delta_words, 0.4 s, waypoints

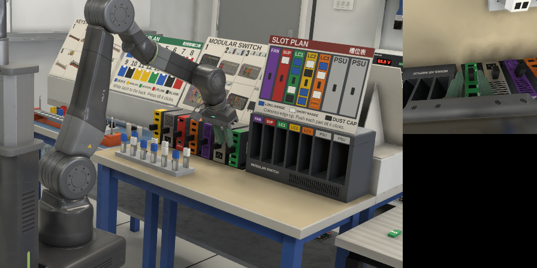R 106 474 1853, 29 91 31, -74 0 67, 28. Base. Camera 574, 2 24 97, 100 -7 0

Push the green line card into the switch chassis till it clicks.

R right 23 down 65 away 29 tipaway 1 B500500500
